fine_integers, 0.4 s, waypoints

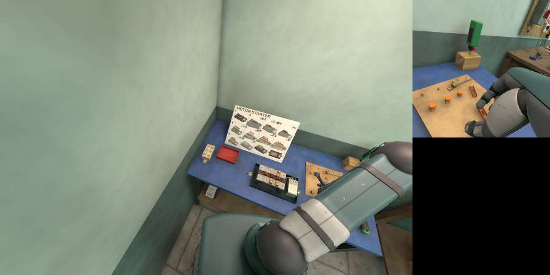R 405 -435 129, 46 -5 -89, 13 -98 12, 14, tips 15 26 125, 15 68 125, 7 43 74. Base. Camera 16 180 956, 62 6 -78, 9 -100 0
40500,-43493,12859,29639,2326,7139,1425,1471,2623,12475,1505,6750,12532,653,4345,7397,0,0,0

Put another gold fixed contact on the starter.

35815,-53023,11760,28482,-2609,9729,1372,1485,2617,12477,1491,6717,12529,632,4289,7358,2,-1,-1
